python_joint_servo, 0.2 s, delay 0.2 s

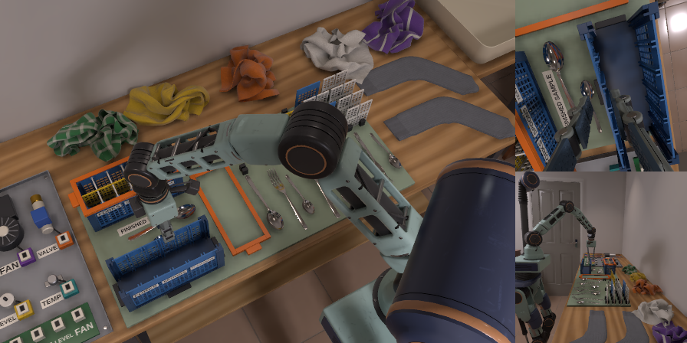R joints -32 41 14 88 -12 52 -40, 448 364 987, 0 0 -100, -100 1 0, 28. Torso joints 431. Base. Camera -107 456 2134, 44 -27 -86, -49 -87 2
arm.servo_j([-0.555, 0.717, 0.238, 1.540, -0.203, 0.909, -0.699])
arm.gripper.move(0.028)
torso.move(0.431)
base.move(0.000, 0.000, 0.000)

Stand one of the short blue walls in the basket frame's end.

arm.servo_j([-0.385, 0.675, 0.214, 1.574, -0.165, 0.929, -0.906])
